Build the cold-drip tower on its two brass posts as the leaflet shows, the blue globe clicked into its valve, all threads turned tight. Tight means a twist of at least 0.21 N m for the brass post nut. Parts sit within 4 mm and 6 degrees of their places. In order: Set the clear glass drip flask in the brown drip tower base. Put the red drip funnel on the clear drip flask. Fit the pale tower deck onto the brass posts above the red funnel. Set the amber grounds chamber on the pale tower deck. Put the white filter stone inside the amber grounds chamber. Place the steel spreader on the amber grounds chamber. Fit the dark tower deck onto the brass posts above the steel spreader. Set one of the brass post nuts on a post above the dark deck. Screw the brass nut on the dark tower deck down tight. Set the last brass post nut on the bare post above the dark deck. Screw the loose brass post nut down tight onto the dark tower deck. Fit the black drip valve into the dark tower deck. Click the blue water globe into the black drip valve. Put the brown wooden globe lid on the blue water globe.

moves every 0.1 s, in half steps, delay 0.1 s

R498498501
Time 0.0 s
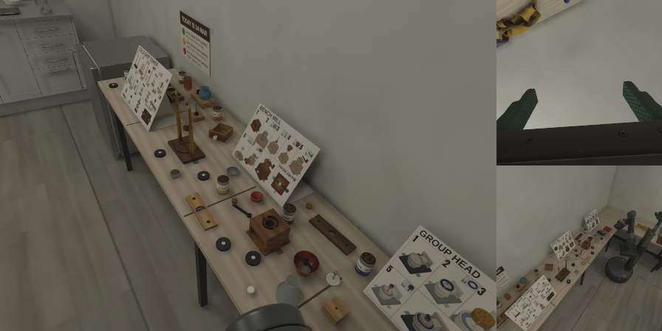C540 R577679238538507408589472535110e515595279

R498494501
R498484501e500484500
R497468499e503468501
R497454499e500456500
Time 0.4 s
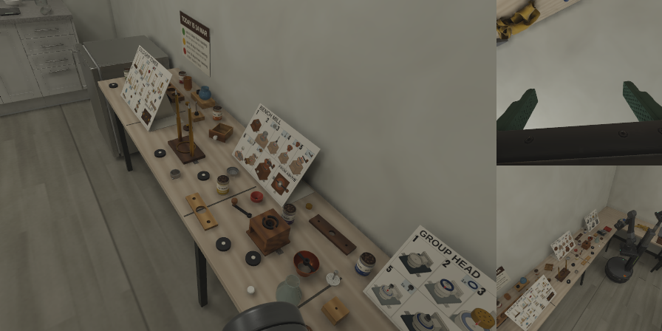C540 R577678238538507408589472535110e514594279

R498446501e492452497
R498448501e492454497
R498454501e497458499
R498460501e503460501
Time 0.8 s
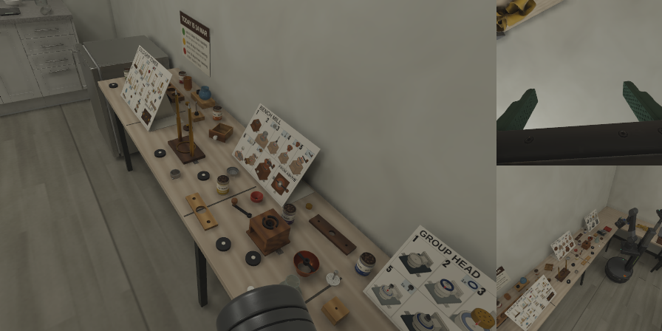C540 R577666238538507408589472535110e513584279

R498458501e502458499
R497458499e502458499
R497456499e500458500
R498458501e503458501
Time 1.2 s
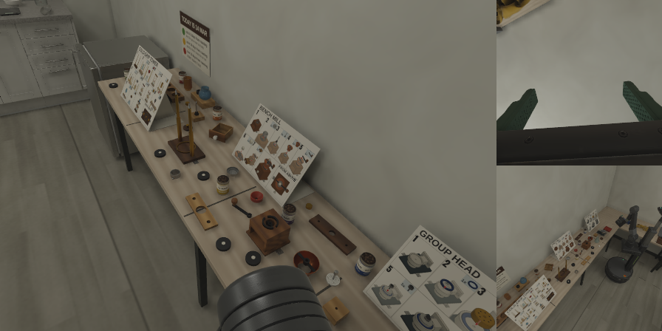C540 R577657238538507408589472535110e513575279

R498466501e511462504
R498482501e513476505
hold
hold
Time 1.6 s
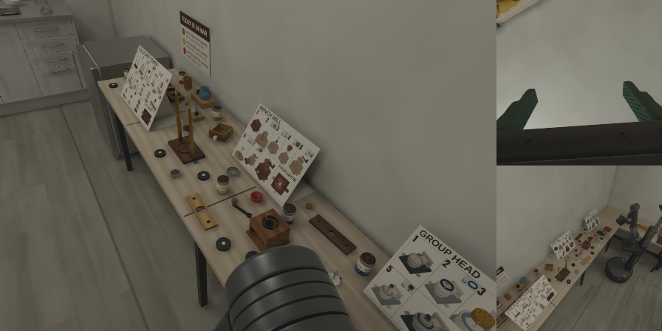C540 R577652238538507408589472535110e515567279

hold
hold
R496498502500500500464
R494506514505502502500
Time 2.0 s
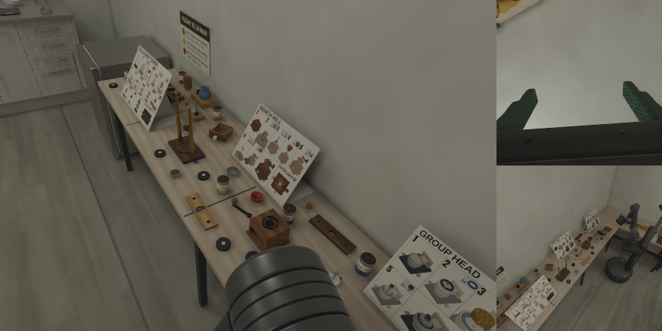C540 R577652238538507408589472535110e515567279

R488514530513506505500
R481524552522508509500
R475532568528512511500
R471536578533512508500
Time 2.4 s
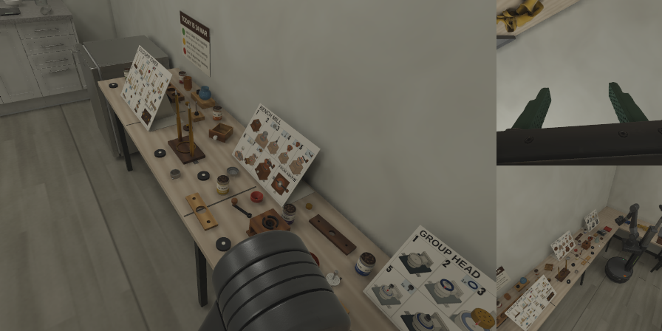C540 R574656246534520408592473528074e512567283

R473540582536512505500
R472538580537512502500
R476538578538512500500
R476534574538510495500
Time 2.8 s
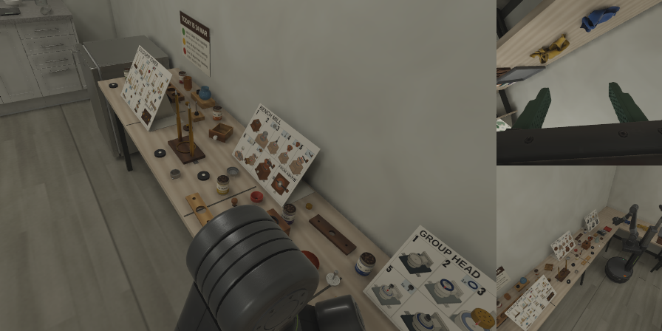C540 R569664263525544414595471512074e507566290

R477534571537508493500
R479532570537506493500
R482532569537506493500
R483530566537506493500
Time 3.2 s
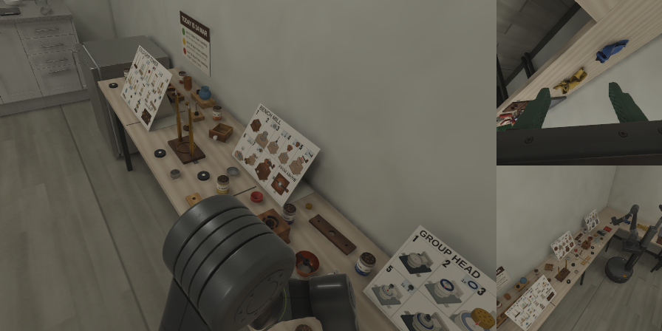C540 R564672279523564427594465498074e501565292

R482528564539504492500
R482526564539502492500
R482526564539502492500
R483528566538502495500
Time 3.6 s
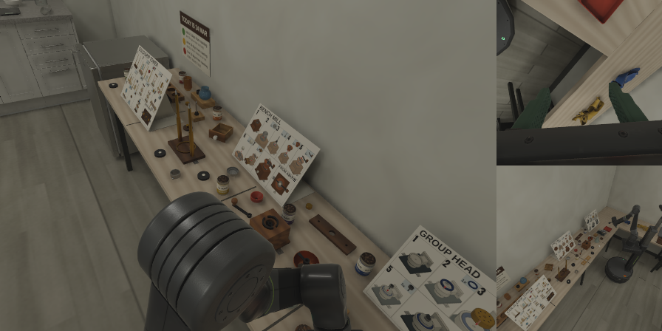C540 R561678293525580446591462486074e496563291

R482528569538502500500
R480530572538504504500
R476532578537504508500
R474534584536504514500
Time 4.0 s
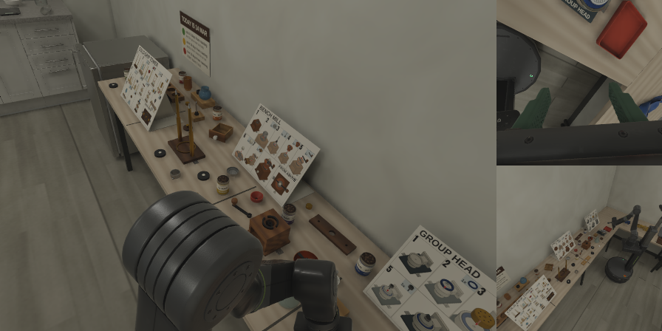C540 R558684306525591466591466475074e493562291

R472534589537504516500
R470536594536506514500
R469538597535510512500
R470540603534512510500
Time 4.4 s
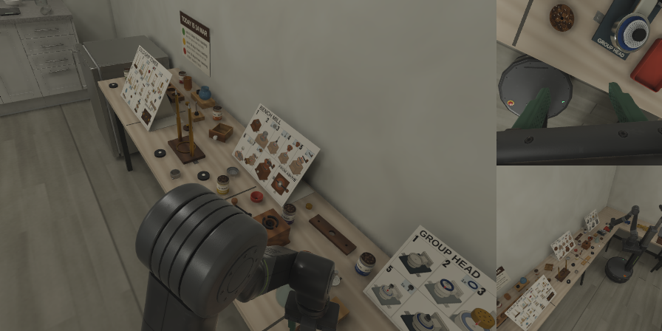C540 R552691325515598491592483465074e494564295

R469540606532514507500
R469538606531514500500
R471538601528512498500
R473536591521510497500
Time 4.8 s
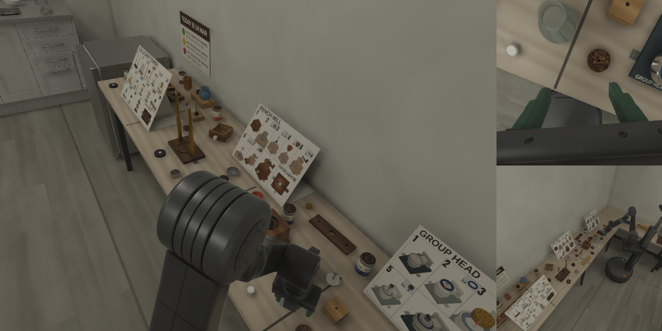C540 R545701350512598515588497452074e497568305

R477532580514506497500
R483522557508502498500
R489514537
R494506516502500499500
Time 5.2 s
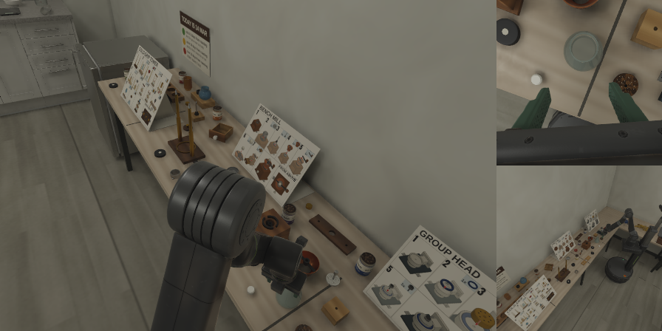C540 R541707365514596523586500449074e497573316

hold
hold
hold
hold
hold
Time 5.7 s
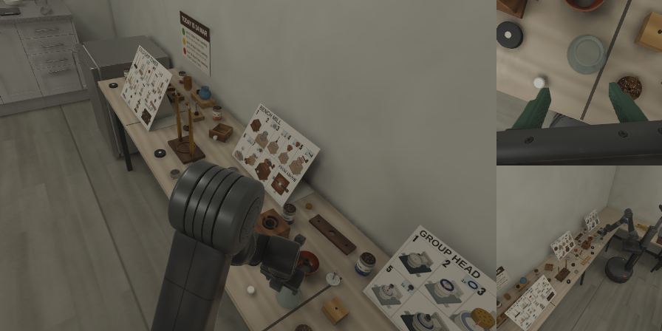C540 R541708367514596523586500449074e497573318

hold
R498498496
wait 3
R507504505
R519510515
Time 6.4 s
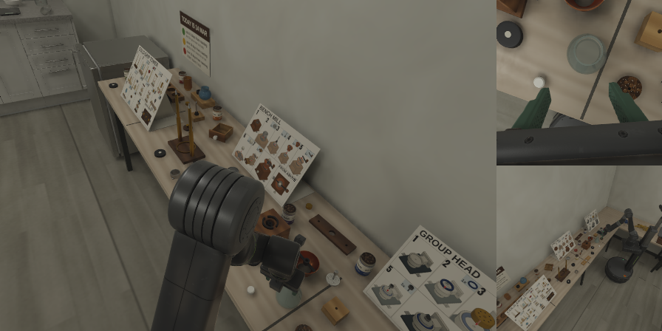C540 R541708367514596523586500449074e497573318

R531518527
R539524534
R539532534502500499500
R534538528
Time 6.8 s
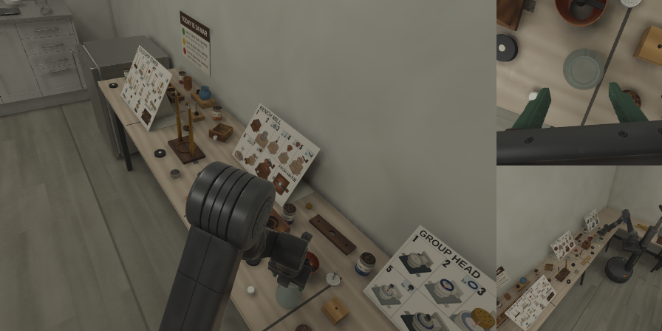C540 R548712373514596523586500449074e501578323

R519542517
R508544507
R501538502
R499528498
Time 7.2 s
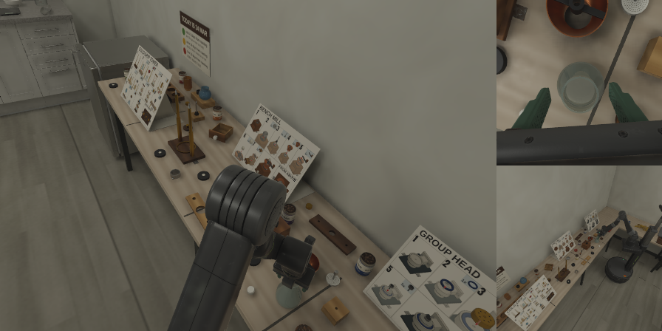C540 R552722377514596524586500449074e507585330

R499514498
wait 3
R499498498500500500460
R499498498500500500460
R499498498500500500460
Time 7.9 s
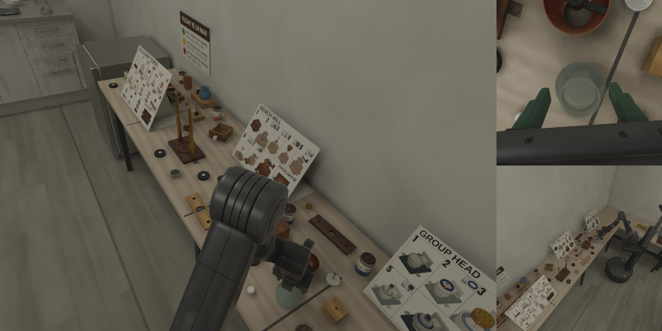C540 R552724377515596524586500449074e508588333

hold
R499498498500500500460
R499498498500500500460
R499498498500500500490
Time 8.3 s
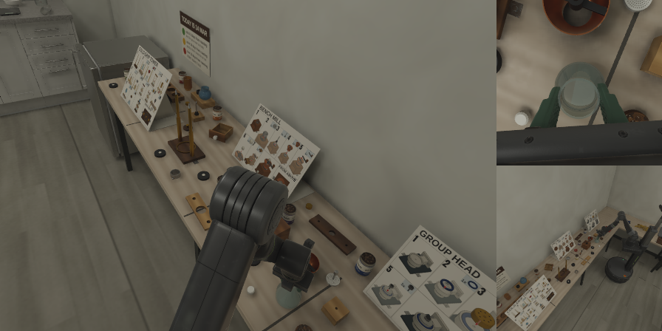C540 R552724377514596524586500449045e508588333

R499498498500500500490
R499498498500500500490
hold
R499490498
R499476498
R497454499
R491434500
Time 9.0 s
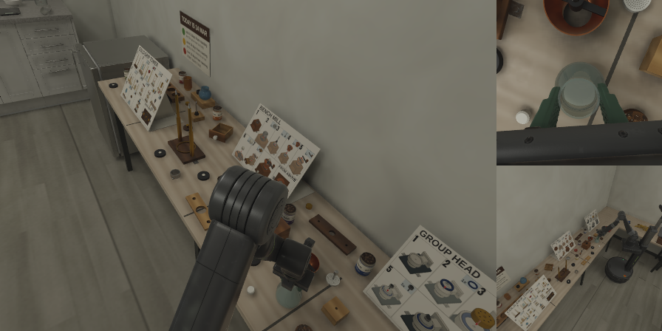C540 R552722377514596524586500449045e507586332

R482416500500502500500
R470406501
R460402504
R452404506502502499500
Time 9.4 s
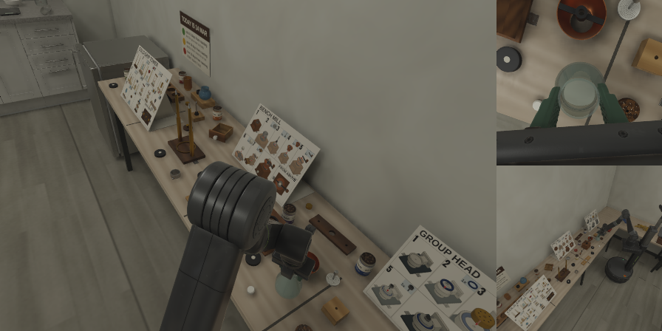C540 R548706377514596523585500448045e500577322

R439418507
R422442509500504500500
R409470509
R401498511501504502500
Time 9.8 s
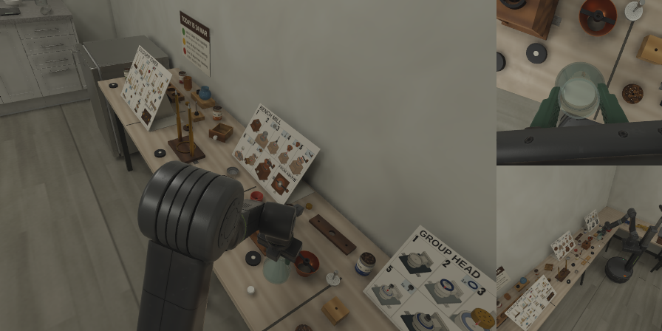C540 R538690378515596524585500447045e488568311

R404512509501504502500
R413510509
R430502507500502500500
R451498504
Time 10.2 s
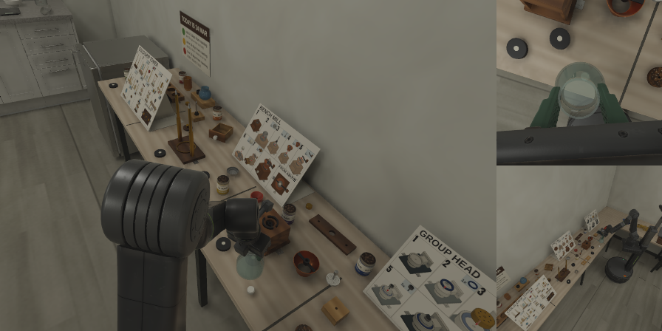C540 R515690381516596523583500444045e479567310

R474498502
R491498500
hold
hold
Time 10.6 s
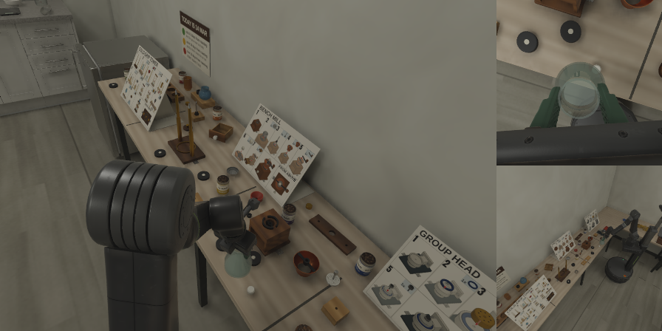C540 R508690382516596523583500444045e476566310

hold
B501504499
B504512498
B507521496
R496500502 B510530495
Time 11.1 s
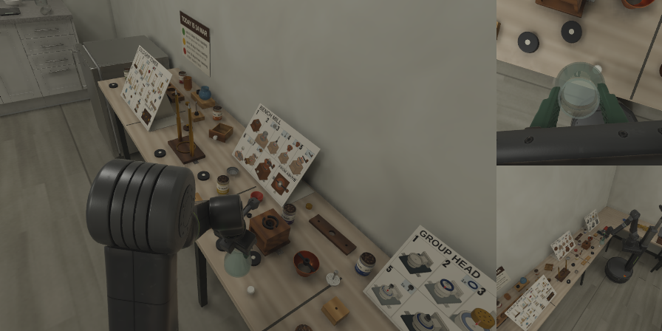C540 R508690383516596523582500443045e475566312

B512538493
B514545492
B516551491
B518556490
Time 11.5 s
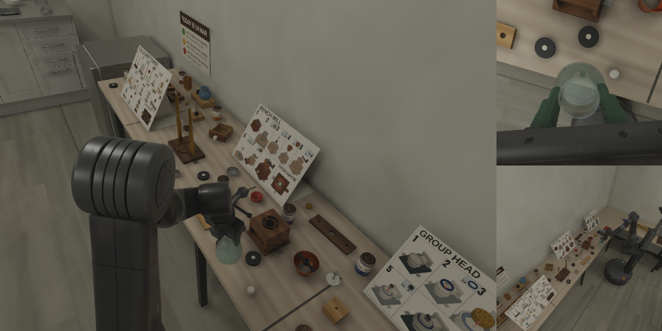C540 R500690395516596523581500442045e466566324

B520560489
B521563489
B521566488
R499498498 B521567488
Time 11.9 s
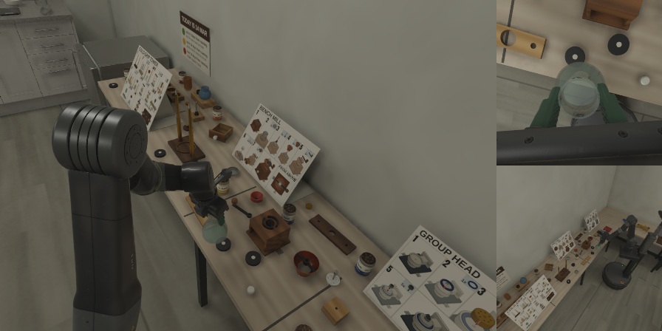C540 R487690414517596522579500439045e451566344

B522567488
B522566488
B521564488
B519560489
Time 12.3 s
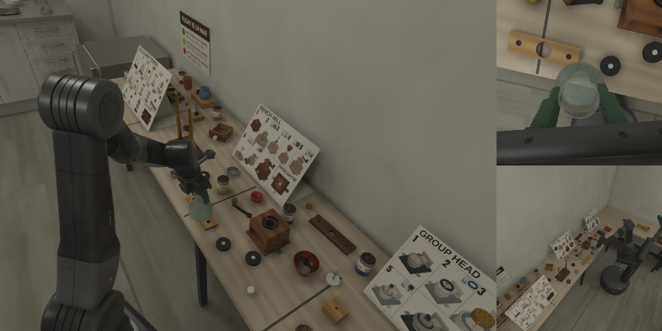C540 R473690436518596521577500436045e435566367

B518556490
B516550491
B514544492
B511536494
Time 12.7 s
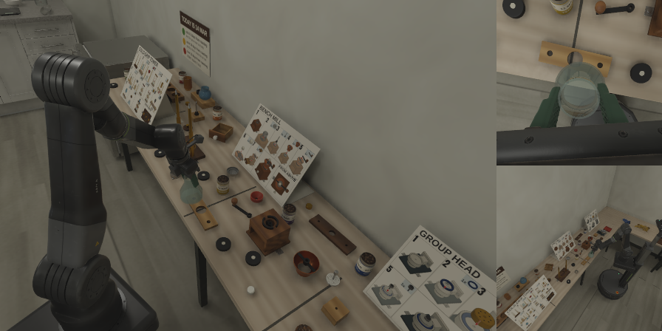C540 R462690456519596521575500434045e422566388

B509529495
B507520496
B504512498
B501505499
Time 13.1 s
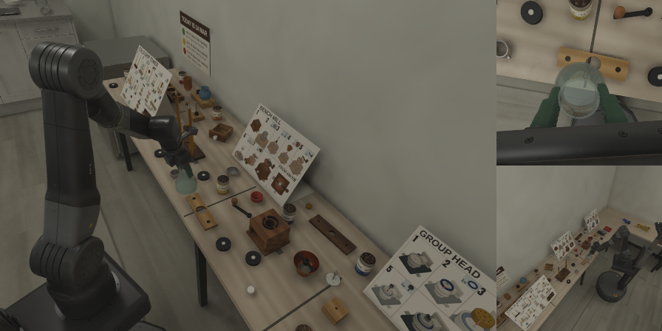C540 R456690466519596520574500433045e415566398

B501506499
B502514498
B504525496
B506534494
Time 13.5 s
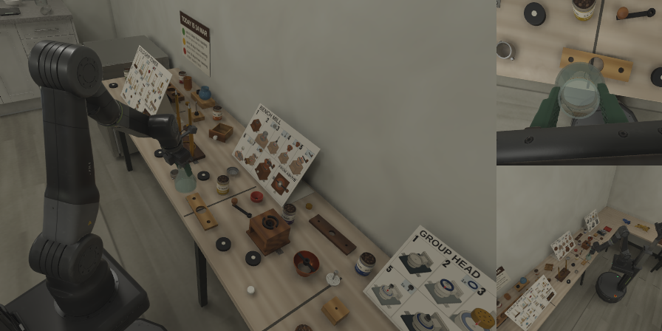C540 R455690468519596521574500433045e413566401

B508541493
B509548492
B510554491
B511559490
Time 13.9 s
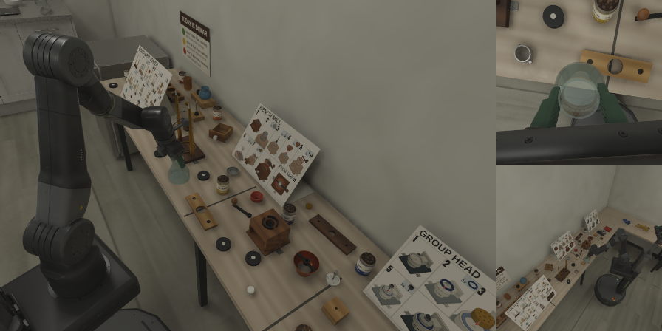C540 R446690480519596520573500431045e403566414

B511564489
B512567488
B512569488
B513569488
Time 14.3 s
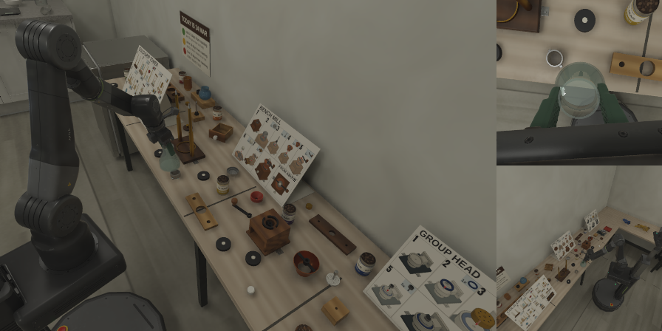C540 R435690496520596519571500429045e388566435

B513569488
B513568488
B512565489
B511561490
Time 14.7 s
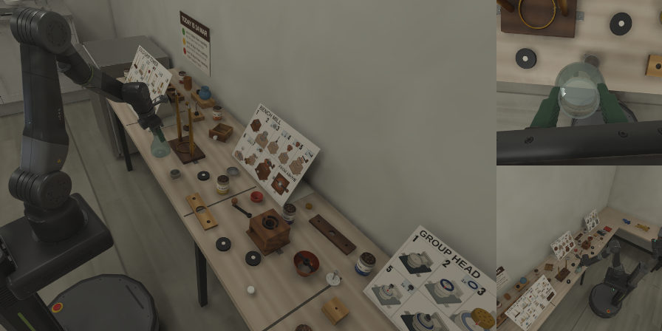C540 R419690521521596519568500426045e372566458

B510556491
B509551491
B508544492
B506536494
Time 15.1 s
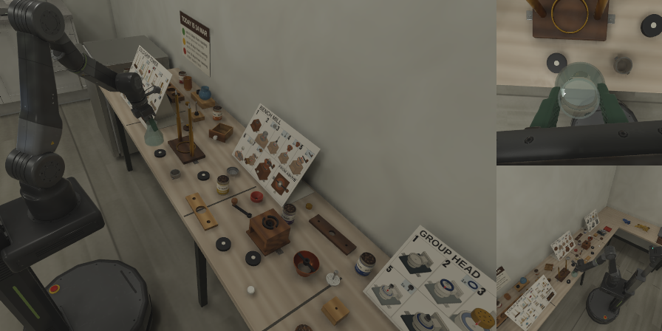C540 R408690539521596518565500424045e359566478

B505528496
B503519497
B502510498
hold
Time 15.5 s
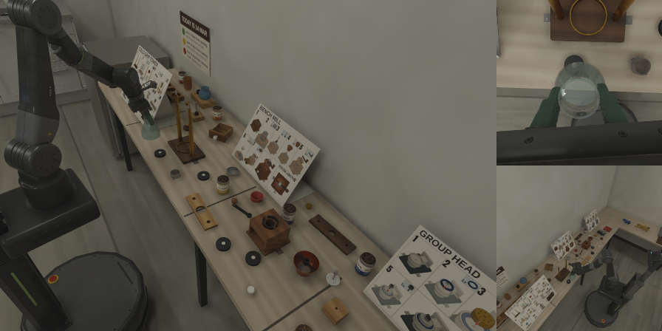C540 R403690548521596518564500424045e353566488

hold
hold
hold
hold
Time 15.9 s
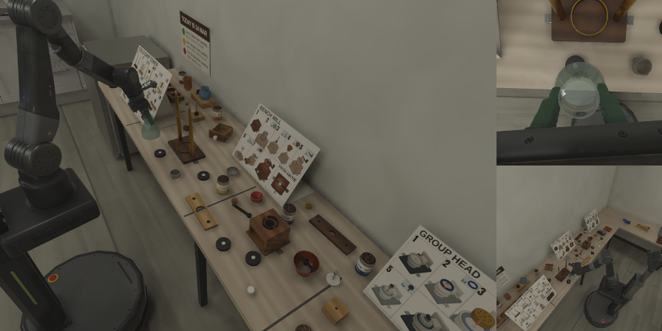C540 R402690549521596518564500423045e352566489

hold
hold
R512500505
R530504513
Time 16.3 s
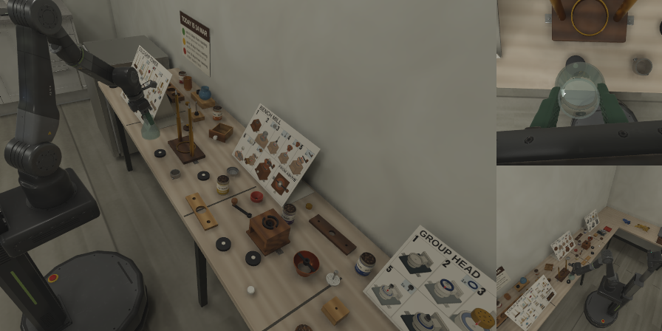C540 R403690550521596518564500423045e352566489

R552510526
R566514532
R576514537
R580514539
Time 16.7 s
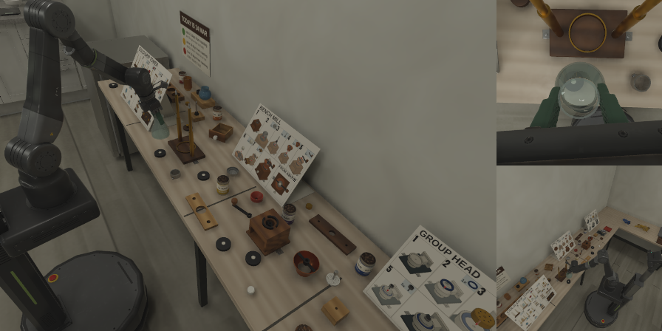C540 R414693556521596517564500423045e358570495

R580516539
R577520539501498499500
R570532537
R561546529
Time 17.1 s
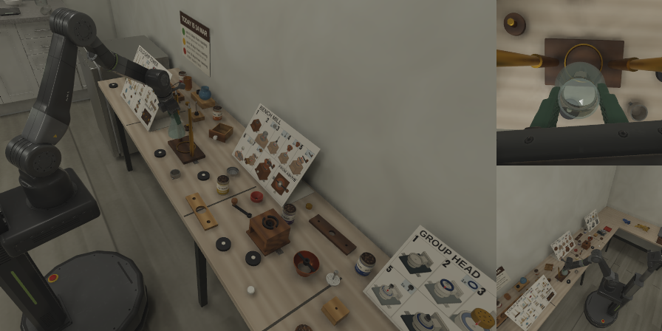C540 R431698565521596518565500424045e369579504

R536560516
R514566506
R500556500
R499538499
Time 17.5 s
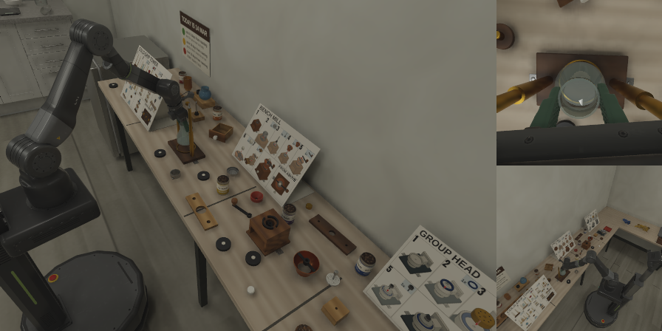C540 R438709568521596518565500424045e377588512

R499518499
hold
hold
hold
R499504496
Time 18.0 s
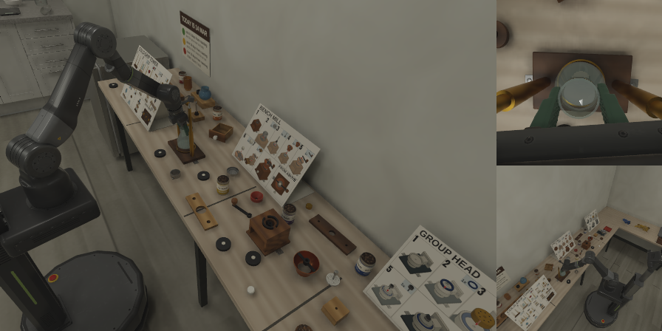C540 R438715568521596518565500424045e379591515

R499512496
R500516497
R500514500
R499514499
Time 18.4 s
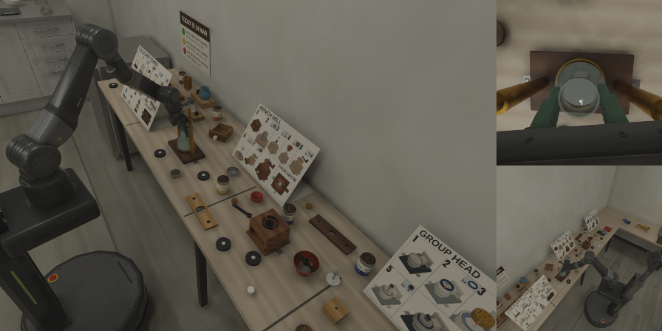C540 R438718568521596518565500424045e379593516

R497512497
R500506497
hold
hold
hold
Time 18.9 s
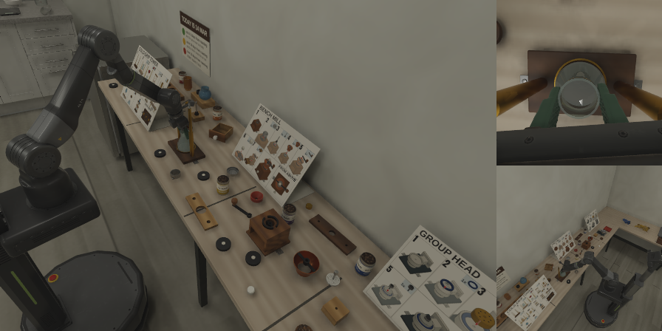C540 R438720568521596518565500424045e380594517

R499500499500500500517
hold
hold
hold
hold
